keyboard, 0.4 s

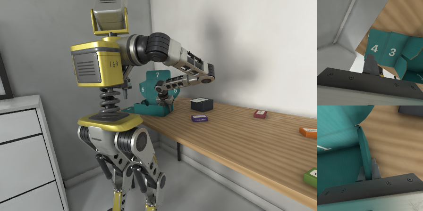R 52 302 1019, 24 87 43, 88 0 -48, 10. L -282 228 1192, -2 100 0, 87 2 -49, 0. Base. Camera 326, -2 25 97, 100 6 0

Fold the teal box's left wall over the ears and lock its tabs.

R> x1 L> a26 f51 w14 i4 j6
